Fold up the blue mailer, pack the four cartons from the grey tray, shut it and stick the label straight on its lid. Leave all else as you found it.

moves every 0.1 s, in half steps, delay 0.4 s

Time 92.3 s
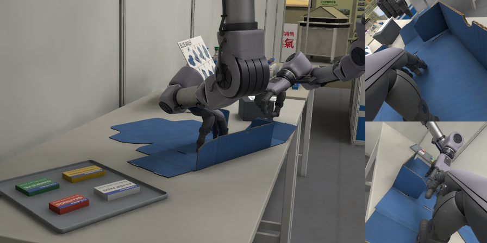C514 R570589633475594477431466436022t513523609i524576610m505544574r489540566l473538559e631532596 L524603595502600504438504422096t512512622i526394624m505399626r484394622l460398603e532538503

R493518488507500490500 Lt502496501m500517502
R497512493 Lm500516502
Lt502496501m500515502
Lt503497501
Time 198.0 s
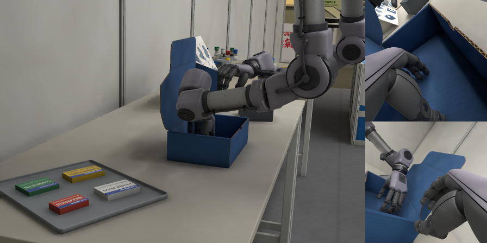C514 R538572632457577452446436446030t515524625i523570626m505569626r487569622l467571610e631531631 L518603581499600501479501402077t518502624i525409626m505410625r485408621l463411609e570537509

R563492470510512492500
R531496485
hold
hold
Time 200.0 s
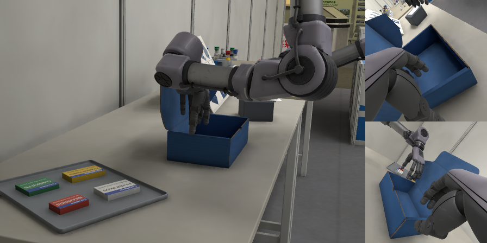C514 R562568622460586469431450448030t515524625i523570626m505569626r487569622l467571610e665512628 L511579553499600501473501404089t515505624i525401626m505401625r485401622l462404606e560533480

L445506431499470497500
L444506447499466497500
L446506458499464497500
L450508467501464498500
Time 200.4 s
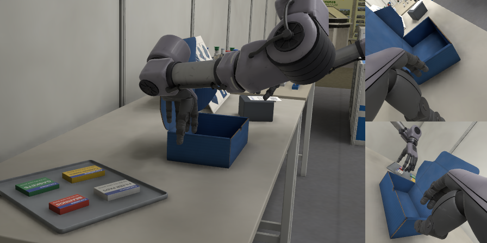C514 R562568622460586469431450448030t515524625i523570626m505569626r487569622l467571610e665512628 L503579532501600502478502402089t515505624i525401626m505401625r485401622l462405607e550520455

L453508469501464498500
L451508468499462497500
L451506468499464497500
L450506470501464498500
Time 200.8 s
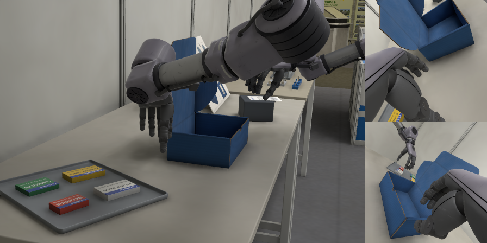C514 R562568622460586469431450448030t515524625i523570626m505569626r487569622l467571610e665512628 L490580520503600502504502400089t515505624i525401626m505401625r485401622l462405607e543510445

L451506468502464497500
L453506469501464496500
L450506470499464497500
L450506470501464498500
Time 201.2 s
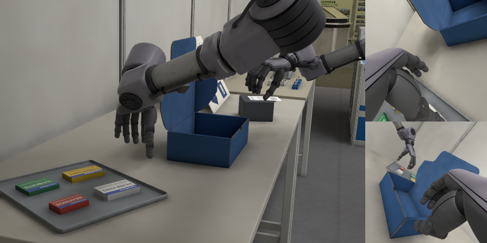C514 R562568622460586469431450448030t515524625i523570626m505569626r487569622l467571610e665512628 L480581513505600504532502405089t515505624i525401626m505401625r485401622l462405607e540506442

L455506470501466498500
L472504481500478500500
hold
hold
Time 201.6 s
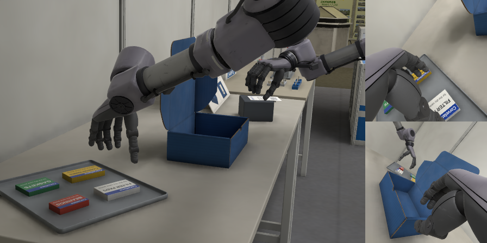C514 R562568622460586469431450448030t515524625i523570626m505569626r487569622l467571610e665512628 L470582507506600506554502416089t515505624i525401626m505401625r485401622l462405607e538504441

hold
L507532500t500498500i500501500m500502500r500502500l500502501
L513564502t500494500i500505500m500505500r500505500l501505502
L517572507t500491500i499508500m500505500r500505500
